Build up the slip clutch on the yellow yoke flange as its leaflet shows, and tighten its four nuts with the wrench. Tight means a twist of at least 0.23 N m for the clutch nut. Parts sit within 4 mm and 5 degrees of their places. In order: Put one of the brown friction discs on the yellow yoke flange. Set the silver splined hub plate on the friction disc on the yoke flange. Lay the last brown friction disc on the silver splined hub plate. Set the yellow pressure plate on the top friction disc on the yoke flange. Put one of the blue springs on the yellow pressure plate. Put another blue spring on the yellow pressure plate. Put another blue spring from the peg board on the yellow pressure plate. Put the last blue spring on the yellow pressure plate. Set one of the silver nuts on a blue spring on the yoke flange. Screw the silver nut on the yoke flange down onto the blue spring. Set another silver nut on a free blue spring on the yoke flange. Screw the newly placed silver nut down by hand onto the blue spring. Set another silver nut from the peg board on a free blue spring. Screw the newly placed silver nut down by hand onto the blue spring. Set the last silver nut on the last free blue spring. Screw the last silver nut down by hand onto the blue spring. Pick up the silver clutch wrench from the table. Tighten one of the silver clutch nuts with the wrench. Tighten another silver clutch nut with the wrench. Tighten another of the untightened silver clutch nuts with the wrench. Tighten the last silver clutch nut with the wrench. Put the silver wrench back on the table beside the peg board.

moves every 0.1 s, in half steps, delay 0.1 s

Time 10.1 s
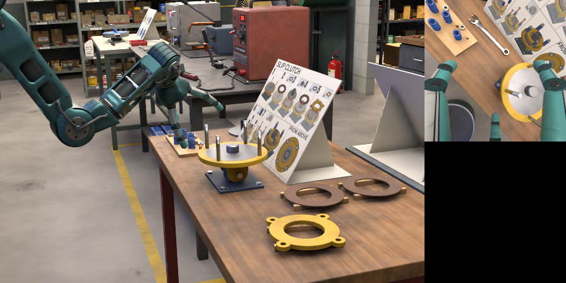C517 R484594609543584533561500421148t500416653i573542653m427542653e418577550

hold
R499498496503502498500
R499494488507508492500
R499484466510514487500
R497472440517520482500
R495468419520524480500
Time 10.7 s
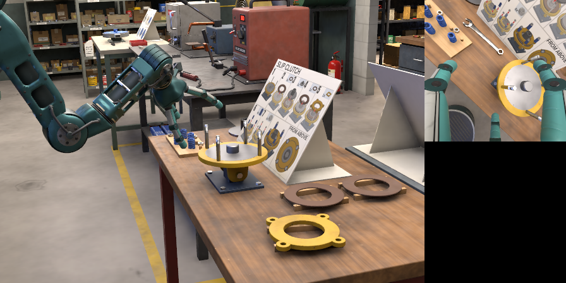C517 R484591604551579535555501416148t500416653i573542653m427542653e414579547

R495468406521526482500
R498478407521526482500
R499496411521526482500
R498514434519520486500
R499524466513512490500
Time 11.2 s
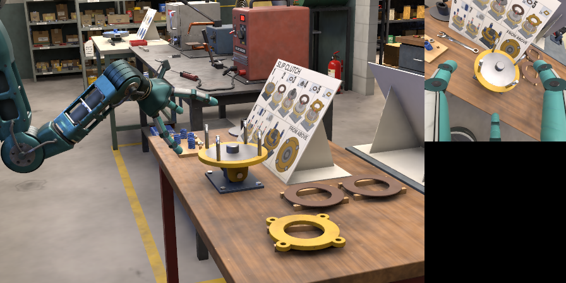C517 R483586580571561534535511407148t500416653i573542653m427542653e395586534

R500522487506506495500
hold
hold
hold
hold
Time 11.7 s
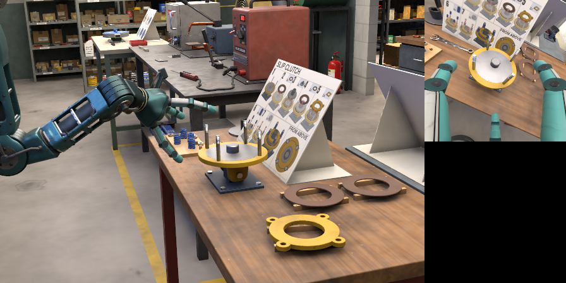C517 R483589577574557534532515406148t500416653i573542653m427542653e387586532

R500496500
R500484500e500484500
R500468500e500466500
R500454500e500458500
R500450500e504458502
R500452500e503458500
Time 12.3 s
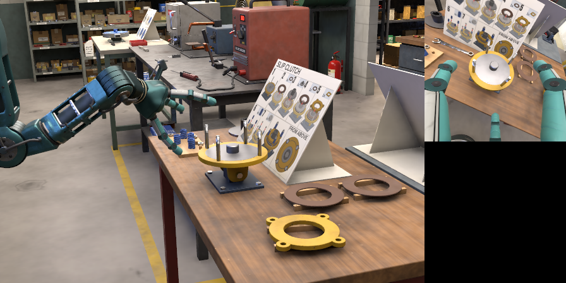C517 R483582577574557534532515406148t500416653i573542653m427542653e387581532

R500456500e500458500
R500458500e500458500
R500462500e500458500
R500462500e500458500
R500464500e497458500
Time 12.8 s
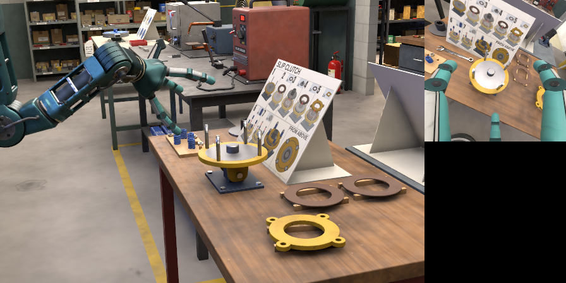C517 R483570577574557534532515406148t500416653i573542653m427542653e388569532

R500474500e494462499
hold
hold
hold
hold
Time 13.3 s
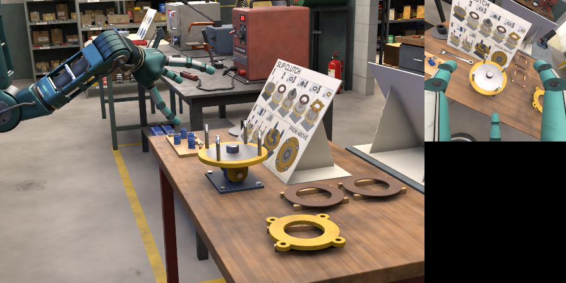C517 R483565577574557534532515406148t500416653i573542653m427542653e387562532

hold
B500500504
B500500515
B500500529
R500500503 B500500543
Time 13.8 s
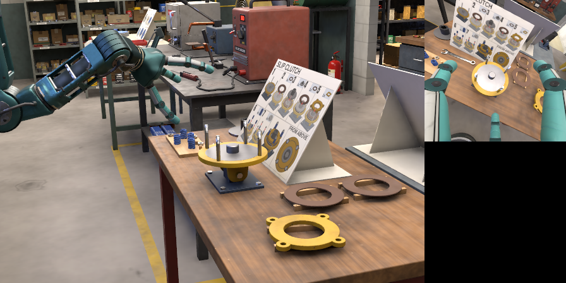C517 R482565581573557537535515407148t500416653i573542653m427542653e387562533

B500500555
R500500503 B500500564
B500500570
R498498501 B500500573
B500500573
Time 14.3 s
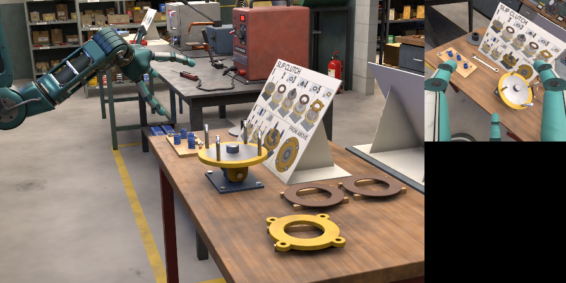C517 R467565607563557552555515418148t500416653i573542653m427542653e386562538

B500500570
B500500563
B500500554
R502500499 B500500543
B500500530
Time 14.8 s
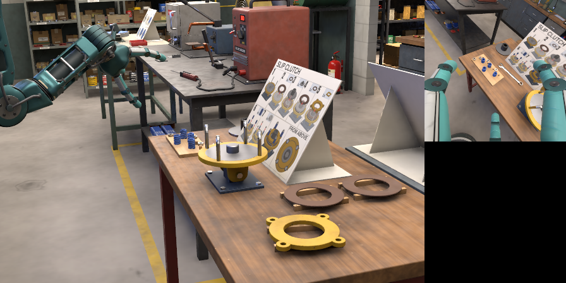C517 R446564629549557565573515433148t500416653i573542653m427542653e383562543

B500500515
R503500498 B503500505
B510500502
B520500506
B531500510
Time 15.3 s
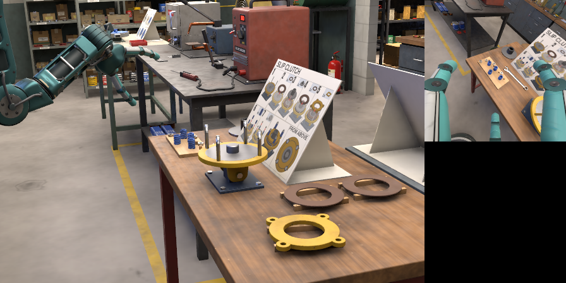C517 R443564633546557568576514436148t500416653i573542653m427542653e384562545

B540500513
B548501516
B555501520
B561501520
B564501521
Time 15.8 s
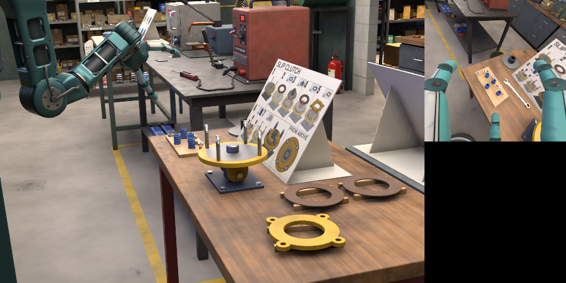C517 R457564654542557570579515441148t500416653i573542653m427542653e401562560

B567501522
B568501523
B567502523
R498500501 B564502522
B561501519
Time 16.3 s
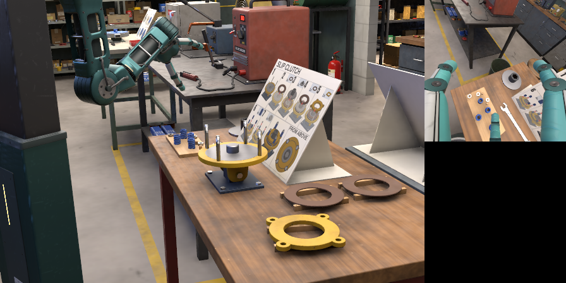C517 R474565685536557574584515448148t500416653i573542653m427542653e426562586

R498498497 B555501516
B548501516
B540501513
B531500510
B521500506
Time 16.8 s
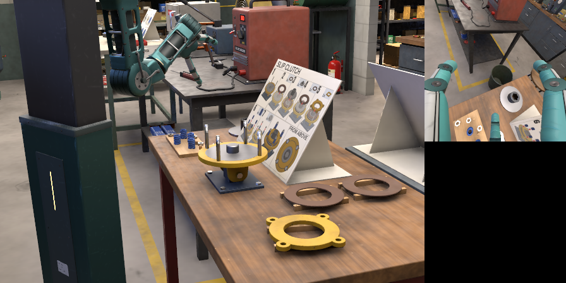C517 R485565709531558576587515453148t500416653i573542653m427542653e444562608

B510500503
hold
hold
hold
hold
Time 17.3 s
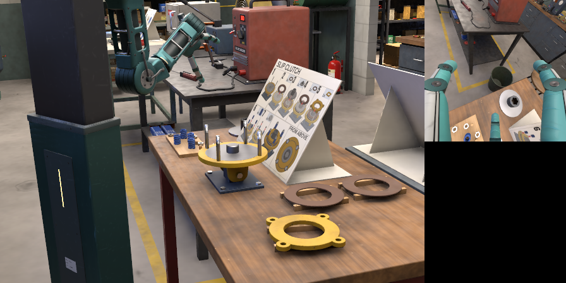C517 R486564711531557576587515454148t500416653i573542653m427542653e447562613

hold
R513490500502504499500
R526478491503510498500
R548468474506520498500
R570464460507528500500
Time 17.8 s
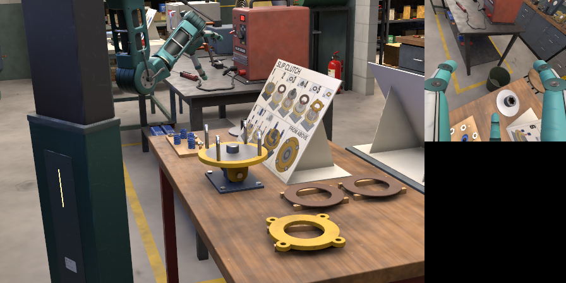C517 R491561710535556575585515449148t500416653i573542653m427542653e448562613

R585464449506534501500
R590468443506536501500
R587474440506538501500
R584476435505538504500
R580476430505538504500
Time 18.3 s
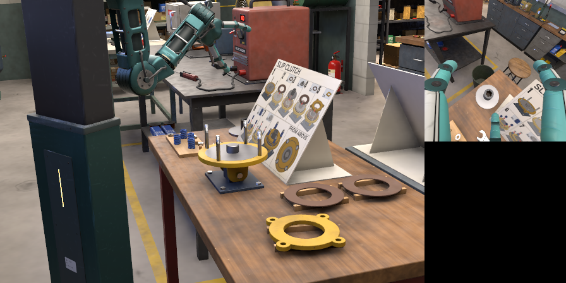C517 R514553695557552563564519426148t500416653i573542653m427542653e448562612

R581478427504538502500
R579480426504538502500
R577482423507538502500
R573484418507538502500
R569484416505538504500
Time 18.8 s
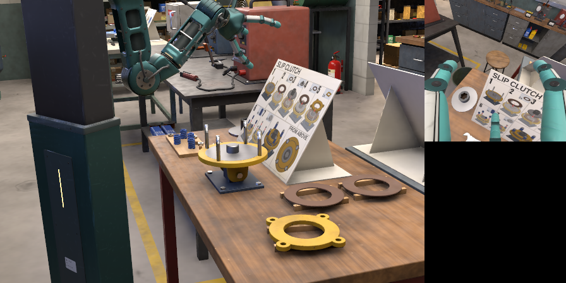C517 R536547673574552543535526410148t500416653i573542653m427542653e451562612

R565486414505538504500
R563488411508536504500
R561490407508536504500
R558490407506536505500
R554494405506536505500
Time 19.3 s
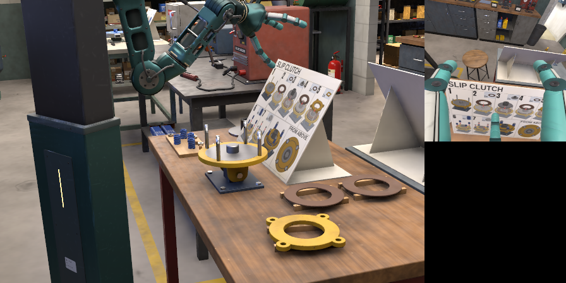C517 R553543648582553520502533406148t500416653i573542653m427542653e455561612

R552496402508536504500
R548498400509536506500
R544500398510536507500
R541504397510534507500
R540508396510534507500
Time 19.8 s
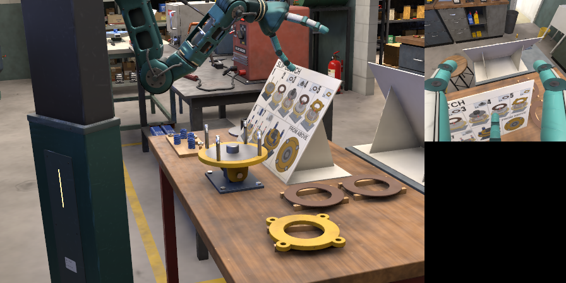C517 R566543620582557498469541414148t500416653i573542653m427542653e463560609

R537512395512534509500
R532516396512534509500
R528520397513534510500
R525526396514534512500
R522534396517534512500
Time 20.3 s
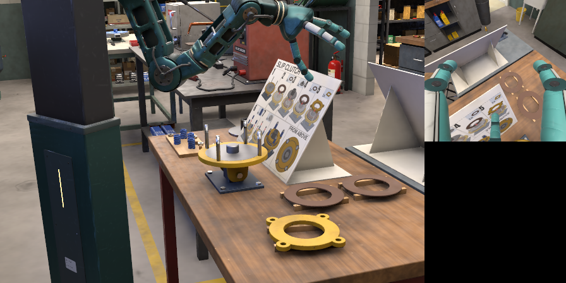C517 R575548590573566481441546433148t500416653i573542653m427542653e470558603

R519542401518532514500
R512552406518532517500
R509560411519530518500
R503570420520528520500
R497578430520526523500
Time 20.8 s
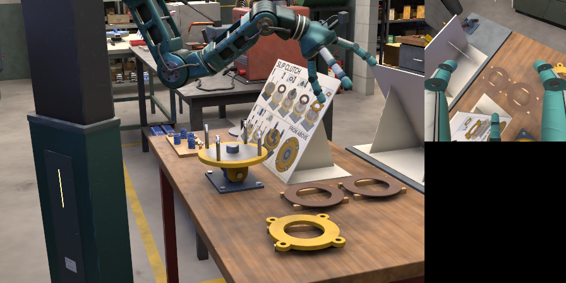C517 R578562564555580476419544463148t500416653i573542653m427542653e477554596

R490586440518524524500
R483592453519522526500
R476598468520520527500
R472600479519516528500
R464602492518512527500
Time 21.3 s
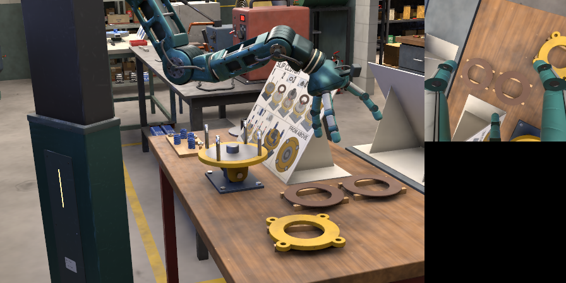C517 R573588551529594484405527488148t500416653i573542653m427542653e482551590

R458600501516508528500
R454594512516506528500
R456584518515504526500
R466562515510502520500
R478538511507500512500
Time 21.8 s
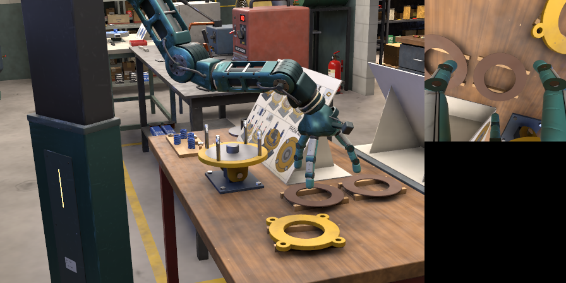C517 R561613554503600498400503497148t500416653i573542653m427542653e484549587

R489516506
R496504501501500502500
R498500501
hold
hold
hold
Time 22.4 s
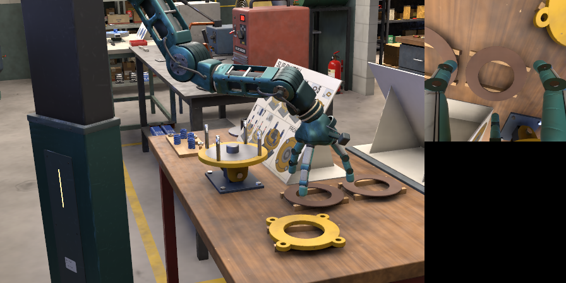C517 R558617555500600500400500497148t500416653i573542653m427542653e485549587

R497518500
R494536499
R494538499
R497532500
R500524500
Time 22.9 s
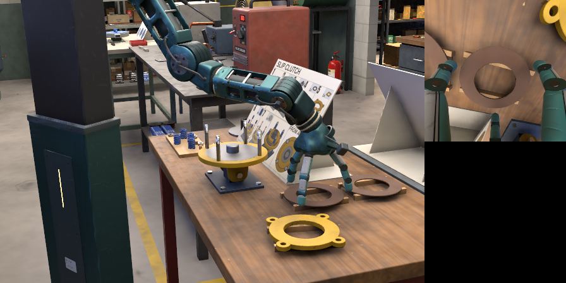C517 R558623555499600500400499497148t500416653i573542653m427542653e485548586

R500516500
hold
hold
R500500500
hold
Rt500503500i498499500m502499500
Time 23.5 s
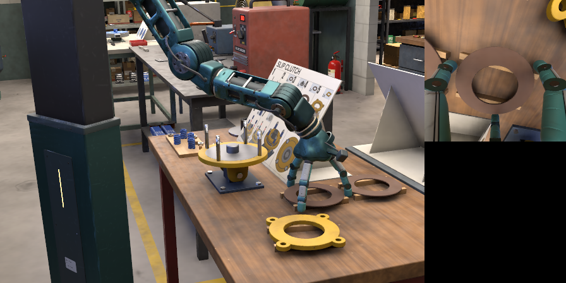C517 R558626555500600500400500497148t500416653i573542653m427542653e486548586

Rt500508500i493496500m507496500
Rt500506501i498499501m502499501
Rt500505501i493496502m507496502
Rt500508502i487492503m513493503
Rt500512503i482489504m518490504
Rm516491503
hold
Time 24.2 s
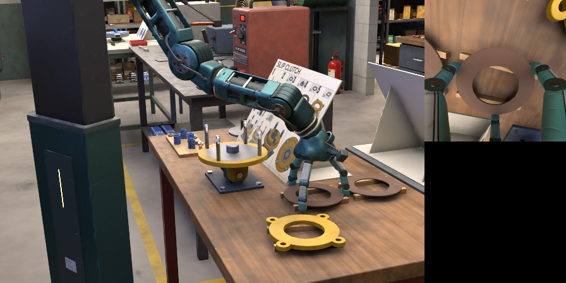C517 R558626555500600500400500497137t500423654i567539654m434538654e486548586

hold
R500494500m515491503
R500486500
R500464500
R500438503
R499412506500496500500
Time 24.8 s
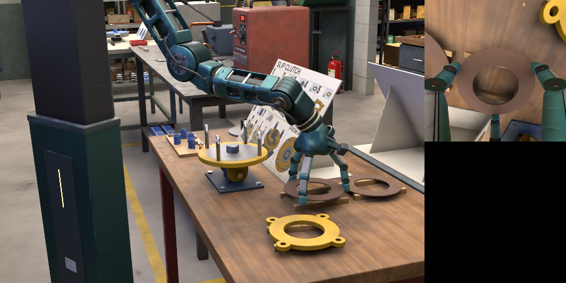C517 R558621555500600500400500497137t500423654i567539654m434538654e485549586

R498394511500492500500
R493388520500492500500
R486392531501490502500i485490503m514491503
R468402541501490502500i485490503m514491503
R453414550501490502500i485489503m514490503
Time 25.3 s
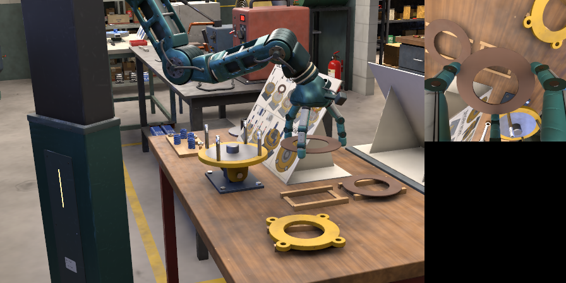C517 R556593560501600499401501490137t500423654i567539654m434538654e482551589

R435430556501490502500t500511502i485489503m514490503
R420446560501490502500i485489503m514490503
R409464563501490502500i485489503m514490503
R404478562501490502500i485489503m514490503
R401494561502490503500i485489503m514490503
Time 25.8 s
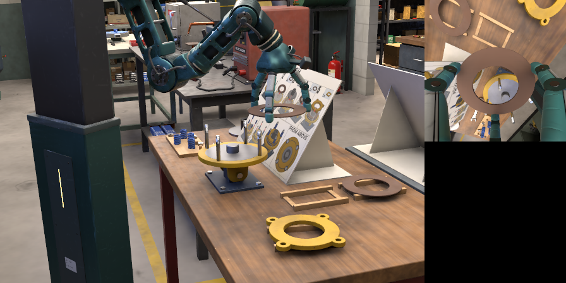C517 R535577576501600499402501481137t500423654i567539654m434538654e471557596

R403508560502492503500i485489503m514490503
R411532554500492503500i485489504m514490503
R423550545500492503500i485489504m514490503
R453550527i485488504m514490503
R481538512501498502500i485488503m514490503
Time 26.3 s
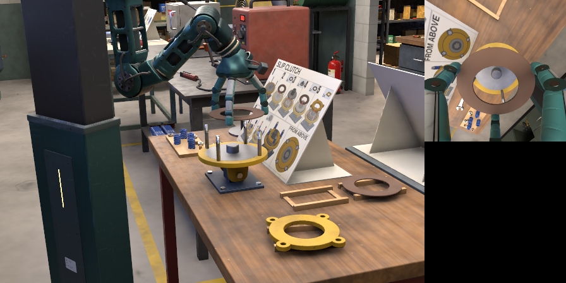C517 R512584590500600499403500474137t500424654i567539654m434538654e447562609

R497524502i485488503m514490503
Ri485488503m514490503
R502502499i485488503m514489503
Ri485488503m514489503
Ri485488503m514489503
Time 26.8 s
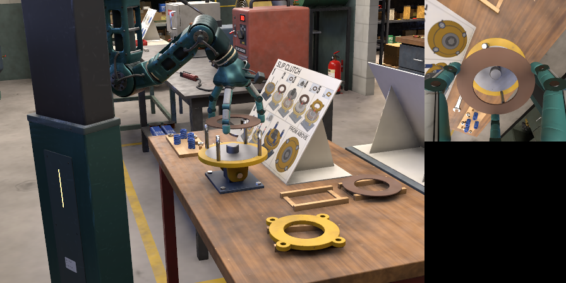C517 R511588590500600500404500474137t500424654i567539654m434538654e442562611

Ri485488503m514489503
Ri485488503m514489503
Ri485488503m514489503
R500500500t500510502i485487504m514489503
R498504501502500499500i485487504m514489503
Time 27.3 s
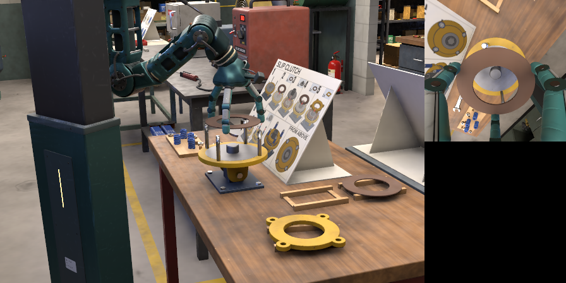C517 R511588590500600500404500474137t500424654i567539653m434538654e442562611

R496510501i485487504m514489503
R496516501502498499500i485487503m514489503
R496522501502498499500i485487503m514489503
R497532500i485487503m514489503
R498540501i486487503m514489503
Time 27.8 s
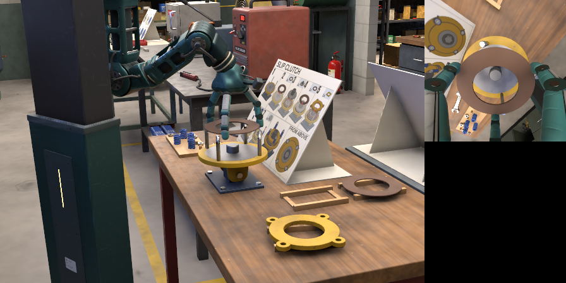C517 R510593591501600501404501473137t500423654i567539654m434538654e440562612

R500546500i486487503m514489503
R500548500i486487503m514488503
R500540500500500497500i486487503m514488503
R500530500i486487504m514488503
R500520500i486486504m513488503
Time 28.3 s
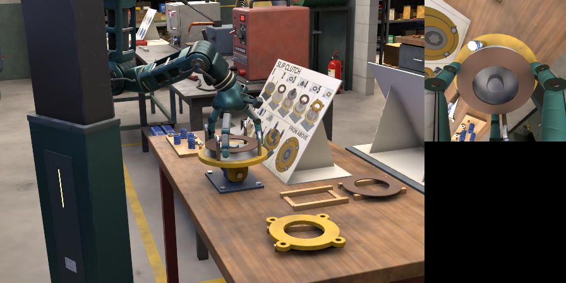C517 R510604591501600501404502473137t500423654i567539653m434538654e436561614

R500512500i486486504m513488503
Ri485486503m513488503
Ri485486503m513488503
Ri485486503m513488503
Ri485486504m513488503
R500500500500500500500i486486504m513488503
Ri486486504m513488503
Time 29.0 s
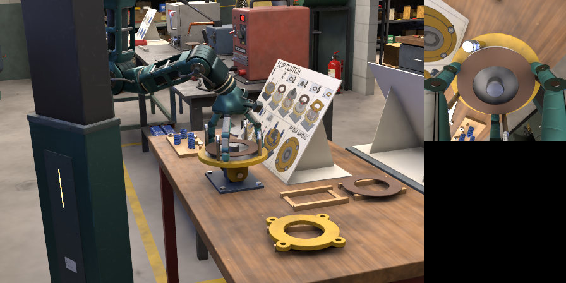C517 R510606591501600501404501473137t500423654i567539653m434538654e435561615

Ri486486504m513488503
Ri486486503m513488503
Rt500509501i487489503m511490503
Rt500504501i495495502m505496502
Rt500499500i501500500m499500500
Ri501501500
Rt500498500i501501500m499501500
Rt500498500i502501500m498501500
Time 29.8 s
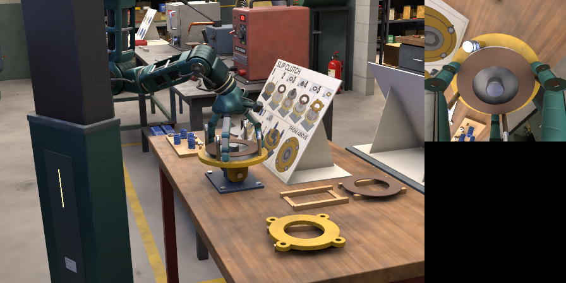C517 R510606591501600501404501473141t500422654i569540653m432539654e435561615

Rt500497500
hold
Ri501500501
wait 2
R500488500i499499500
R498474501
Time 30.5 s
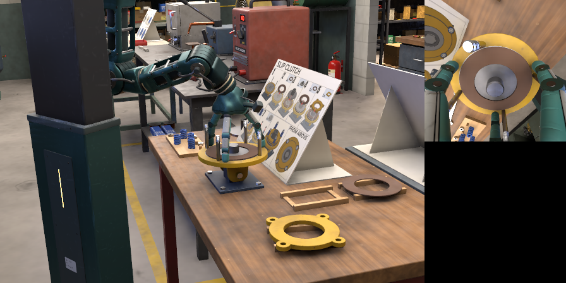C517 R510606591501600501404501473146t500418654i571541654m430540653e435561615

R500452500t500499500i500500499m499501500
R500432500t500498500i502501499m498501500
R500436500t500498499m498501499
R500452500i502501499m498501499
R500474500
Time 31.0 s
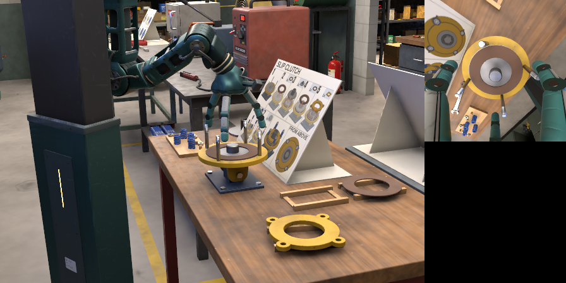C517 R510592591502600501404502473148t500416653i571541653m428541653e438562613

hold
hold
hold
R513490500498498494500t500505500i496498500m504498500
R528478504498498487500t500510500i491495500m509495500
R548462517495494476500t500512500i490494500m510494500
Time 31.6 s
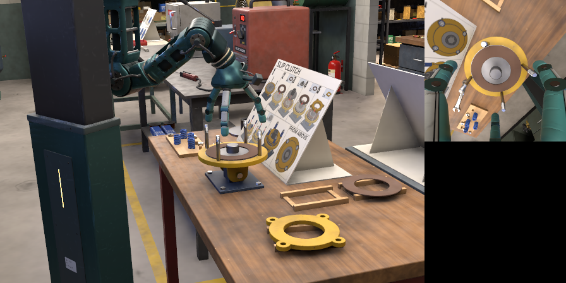C517 R511589591503600500404503472148t500417653i571541653m428541653e440562612

R564450532492488469500t500509500i491495500m510494500
R572442546494484465500t500506500i491495500m510495500
R571440559495484464500t500505500i490494500m510494500
R566438568499482466500t500505500i490494500m510494500
R558438574501480467500t500506500i490494500m510494500
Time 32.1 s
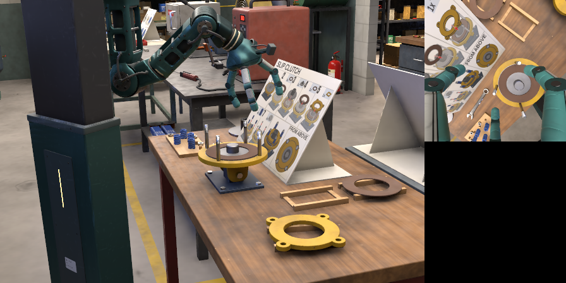C517 R529575600530595496412527462115t500432653i556532653m444532653e443562610

R553440581502478469500t500508500i490494500m510494500
R547440587503478470500t500508500i490494500m510494500
R541440589507478472500t500509500i496498500m504498500
R537442593508478474500t500509500i496498500m504498500
R532444596508478474500t500509500i497498500
